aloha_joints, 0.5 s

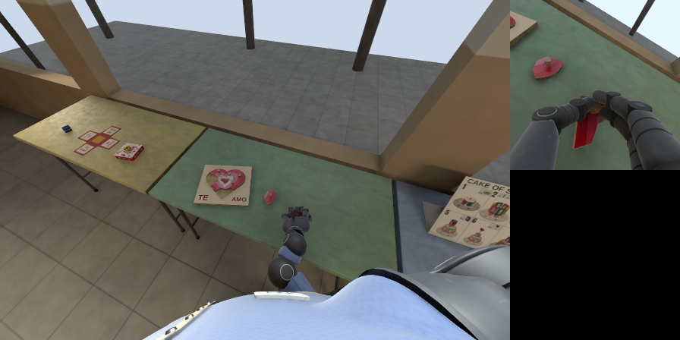R joints -24 10 -27 133 69 -43 46, 500 -277 85, 71 -36 -61, -21 -93 31, 1, tips 0 -12 176, 15 5 176, -15 17 179. Torso joints 849. Base. Head -10 50. Camera 127 -18 881, 63 -11 -77, -17 -99 0
[-0.422, 0.174, -0.472, 2.316, 1.198, -0.747, 0.805, 0.01, 0.000, -0.012, 0.176, 0.015, 0.005, 0.176, -0.015, 0.017, 0.179, 0.849, 0.000, 0.000, 0.000, -0.170, 0.870]

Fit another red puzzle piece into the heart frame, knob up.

[-0.420, 0.160, -0.466, 2.328, 1.207, -0.740, 0.781, 0.00, 0.000, -0.006, 0.173, 0.015, 0.004, 0.175, -0.015, 0.008, 0.175, 0.849, 0.000, 0.000, 0.000, -0.169, 0.870]
